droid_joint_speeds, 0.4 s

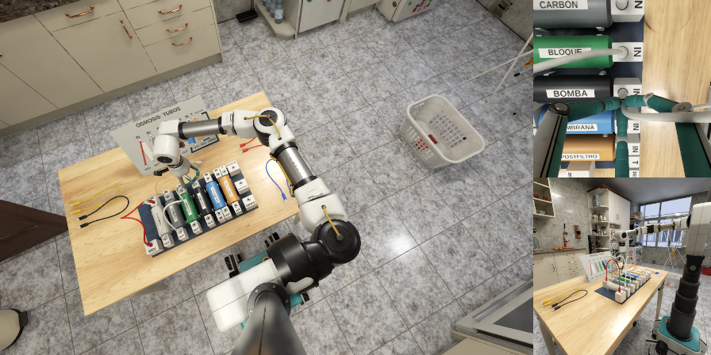R joints 87 8 -99 73 -92 79 -83, 526 108 119, 0 0 -100, 86 -51 0, 4, tips 0 -7 201, 9 5 201, -7 4 201. Torso joints 384. Base. Camera 46 -28 1123, 32 -16 -93, -44 -90 0

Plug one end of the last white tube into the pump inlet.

[0.00, 0.00, 0.00, 0.00, 0.00, 0.00, 0.00, 0.68, 0.000, 0.091, -0.056, -0.112, -0.064, -0.086, 0.112, -0.066, -0.086, 0.000, 0.000, 0.000, 0.000]
